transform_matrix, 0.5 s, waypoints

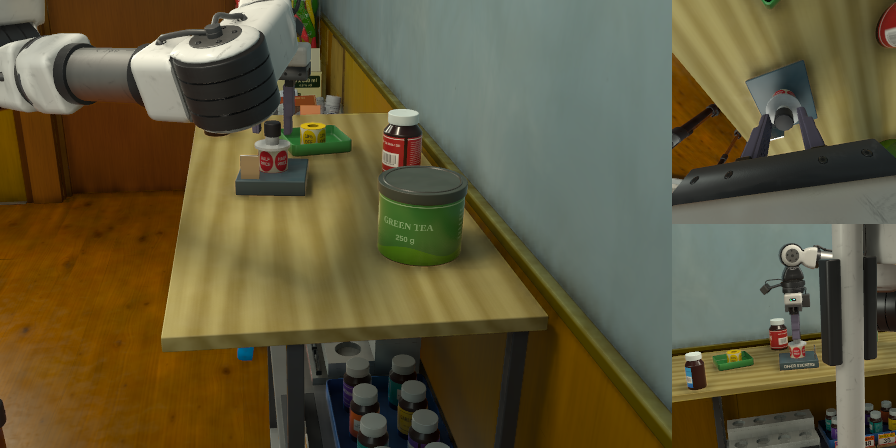R 601 61 94, 0 1 -100, 91 -42 0, 36. Base. Camera 348 -1009 394, 29 87 -39, 95 -31 1
matrix: 0.415 0.910 0.000 0.601 0.910 -0.415 0.005 0.061 0.005 -0.002 -1.000 0.094; gripper: 0.036
base: 0.000 0.000 0.000

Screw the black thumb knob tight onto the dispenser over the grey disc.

matrix: 0.430 0.903 0.001 0.601 0.903 -0.430 0.005 0.061 0.005 -0.001 -1.000 0.094; gripper: 0.000
